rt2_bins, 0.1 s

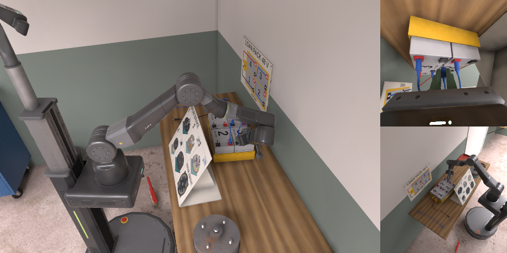R 642 207 139, -39 69 -61, -87 -50 -1, 12. Base. Camera 525 -834 1013, -9 79 -61, 100 7 -6

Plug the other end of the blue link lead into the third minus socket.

0 128 128 128 128 128 128 254 128 128 128
